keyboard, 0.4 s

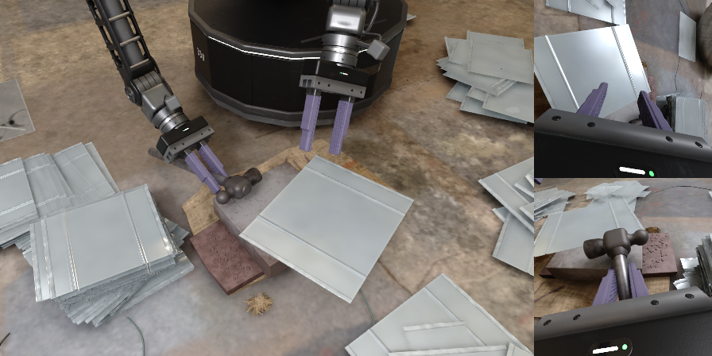R -89 601 578, 63 49 -60, -65 -8 -75, 21. L 104 474 553, -16 82 -56, -88 -37 -29, 55. Camera 676, 1 71 70, 100 -1 0

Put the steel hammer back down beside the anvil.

R> f10 s1 x20
